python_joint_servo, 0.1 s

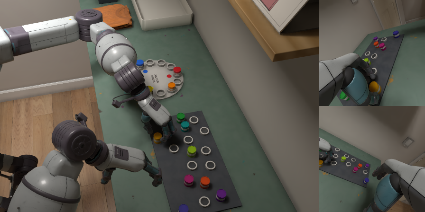R joints 99 60 -34 123 -115 101 -135, 681 -306 227, 0 0 -100, 100 0 0, 119, tips 21 -14 152, 30 130 154, 6 130 155. L joints 116 35 -78 107 59 -70 44, 773 -20 57, 0 0 -100, -87 50 0, 40, tips 21 -28 153, 34 -88 155, 9 -88 154. Torso joints 279. Base. Camera 732 -805 1088, 4 67 -74, 100 -6 0
right.servo_j([1.735, 1.047, -0.591, 2.138, -2.006, 1.757, -2.348])
right.gripper.move(0.119)
right.move_thumb(0.021, -0.014, 0.152)
right.move_index(0.030, 0.130, 0.154)
right.move_middle(0.006, 0.130, 0.155)
left.servo_j([2.031, 0.613, -1.370, 1.873, 1.027, -1.223, 0.765])
left.gripper.move(0.040)
left.move_thumb(0.021, -0.028, 0.153)
left.move_index(0.034, -0.088, 0.155)
left.move_middle(0.009, -0.088, 0.154)
torso.move(0.279)
base.move(0.000, 0.000, 0.000)

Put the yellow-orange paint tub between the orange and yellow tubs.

left.servo_j([2.012, 0.614, -1.375, 1.874, 1.006, -1.211, 0.769])
left.gripper.move(0.032)
left.move_thumb(0.021, -0.033, 0.153)
left.move_index(0.034, -0.083, 0.155)
left.move_middle(0.009, -0.083, 0.154)
